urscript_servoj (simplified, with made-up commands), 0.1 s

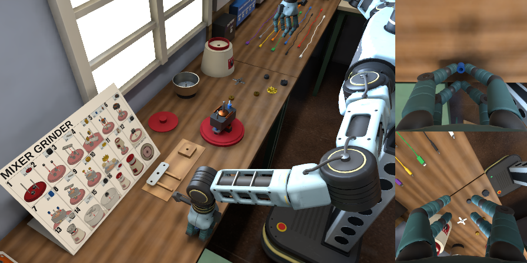R joints 69 74 -57 110 -91 103 68, 430 -354 201, 0 0 -100, -83 56 0, 36, tips 19 -26 131, 19 26 131, -19 26 131, -19 -26 131. L joints 63 97 -90 92 -87 63 -96, 335 568 19, 1 0 -100, 1 -100 0, 8, tips 19 12 130, 19 -13 131, -19 -6 130, -19 5 131. Torso joints 665. Base. Camera 148 926 815, 35 -62 -70, -87 -49 0
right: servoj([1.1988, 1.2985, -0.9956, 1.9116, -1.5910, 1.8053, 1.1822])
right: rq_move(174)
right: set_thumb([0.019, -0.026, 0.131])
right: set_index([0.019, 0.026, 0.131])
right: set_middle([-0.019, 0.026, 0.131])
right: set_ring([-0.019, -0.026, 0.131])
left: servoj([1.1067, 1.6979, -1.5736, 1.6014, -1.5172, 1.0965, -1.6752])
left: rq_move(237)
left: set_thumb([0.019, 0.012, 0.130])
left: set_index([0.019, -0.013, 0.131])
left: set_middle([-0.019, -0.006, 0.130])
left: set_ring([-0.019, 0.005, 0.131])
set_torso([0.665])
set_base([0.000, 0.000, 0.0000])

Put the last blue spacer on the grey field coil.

right: rq_move(173)
left: servoj([1.1295, 1.7279, -1.5246, 1.6693, -1.5337, 1.1679, -1.6744])
left: rq_move(255)
left: set_thumb([0.019, 0.004, 0.128])
left: set_index([0.019, -0.001, 0.126])
left: set_middle([-0.019, 0.005, 0.125])
left: set_ring([-0.019, -0.006, 0.125])
set_base([0.000, 0.000, 0.0002])
